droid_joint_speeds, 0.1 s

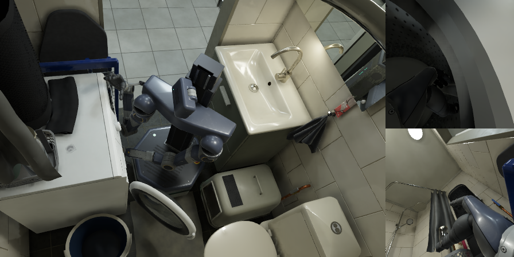R joints 91 20 28 136 131 -57 20, 141 -345 937, 82 40 41, -15 -54 83, 96, tips 15 -12 123, 21 106 124, 4 106 125, -13 107 122, -28 104 102. L joints -67 41 -6 39 -66 -60 -52, 472 -242 415, 97 23 13, -23 54 81, 55, tips 15 -12 124, 21 -81 126, 4 -82 125, -12 -82 122, -28 -84 110. Torso joints 146. Camera 842 187 2171, -51 -7 -86, -48 85 21

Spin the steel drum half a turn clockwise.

[0.00, 0.00, 0.00, 0.00, 0.00, 0.00, 0.00, 0.00, 0.000, 0.000, 0.000, 0.000, 0.000, 0.000, 0.000, 0.000, 0.000, 0.000, 0.000, 0.000, 0.000, 0.000, 0.000, 0.05, 0.01, -0.23, 0.02, -0.36, -0.26, -0.25, 0.43, 0.000, 0.000, 0.000, 0.000, 0.000, 0.000, 0.000, 0.000, 0.000, 0.000, 0.000, 0.000, 0.000, 0.000, 0.000, 0.000]
